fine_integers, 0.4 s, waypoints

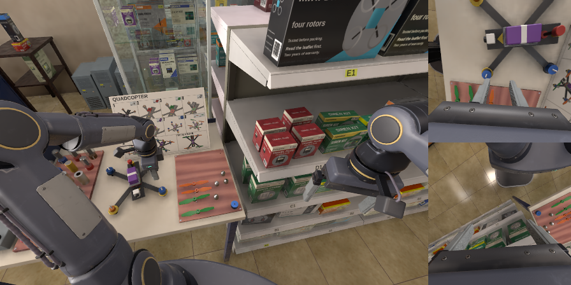R 307 -204 305, 0 0 -100, 0 100 0, 110. L 407 333 108, 0 1 -100, 89 45 0, 40. Base. Camera 50 19 701, 68 16 -72, 23 -97 0
30715,-20449,30474,-3,-31392,20,11000,40741,33285,10805,-16472,-26676,-73,3972,0,0,0

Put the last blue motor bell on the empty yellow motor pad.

30721,-20453,30470,-2,-31405,3,11000,40167,18937,9678,-16614,-26650,24,3972,-3,-1,-1
